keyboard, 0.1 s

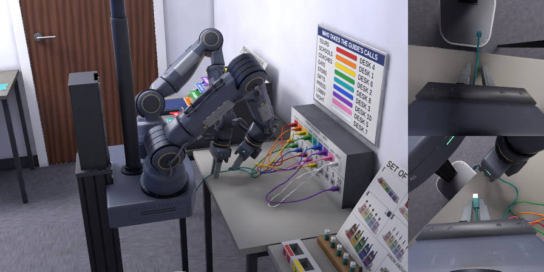R 92 830 1602, -44 87 23, 47 0 88, 14. L 13 920 1710, -20 98 -5, -24 0 97, 25. Base. Camera 938, -1 40 91, 100 3 0

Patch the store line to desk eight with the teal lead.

R> x14 L> x25
